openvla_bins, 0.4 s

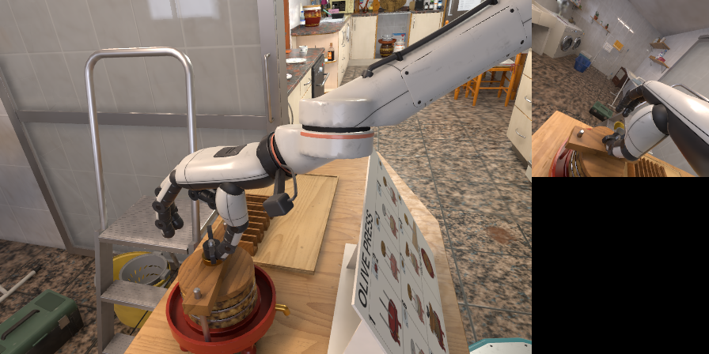R -110 95 563, -25 78 57, -89 -42 18, 69, tips 21 21 177, 34 112 178, 9 112 178, -14 57 94, -30 55 85. Base. Camera 555, -7 -88 -47

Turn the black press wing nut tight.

121 130 125 128 128 128 129 128 127 128 128 128 128 128 128 128 128 128 128 128 128 128 128 128 128
